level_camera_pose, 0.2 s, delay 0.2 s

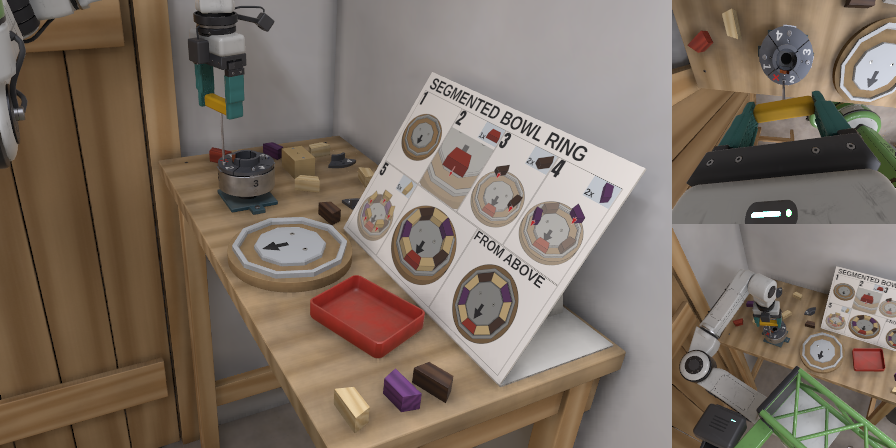R -186 338 1036, 0 100 0, 68 0 -73, 75. Base. Camera 527, 2 48 88, 100 -4 0
R453585509500600500568500427075 B500500500

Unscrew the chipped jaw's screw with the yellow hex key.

R453585509500600500568500427065
